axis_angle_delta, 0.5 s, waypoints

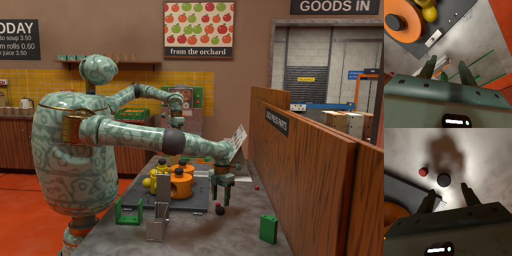R 578 -152 928, 0 -2 -100, 48 -88 1, 62. L 443 304 1100, 0 0 -100, -34 94 0, 53. Base. Camera 266 -1201 1418, 17 97 -17, 98 -17 2

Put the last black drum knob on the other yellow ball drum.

right position: 0.2 1.1 -0.8; rotation: 0.07 -0.15 0.99 1.6; gripper: 6.5
left position: 0.0 -0.1 0.1; rotation: 0.94 -0.33 -0.04 0.1
base: 0.0 0.0 0.0
